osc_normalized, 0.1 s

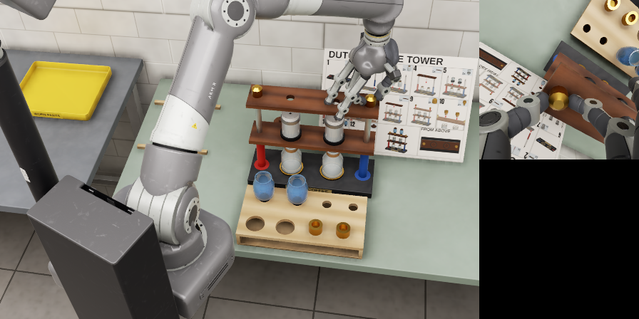R 694 -134 325, 0 0 -100, -80 61 0, 22, tips 0 -25 176, 30 98 175, 0 21 178, -30 99 175. Base. Camera -469 -606 1451, 53 42 -74, 55 -83 -7

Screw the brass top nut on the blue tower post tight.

[-0.002, 0.004, 0.002, 0.000, 0.000, 0.000, 0.91, 0.000, -0.025, 0.010, 0.000, 0.000, 0.000, 0.000, 0.041, 0.019, 0.000, 0.007, 0.002, 0.000, 0.000, 0.000]
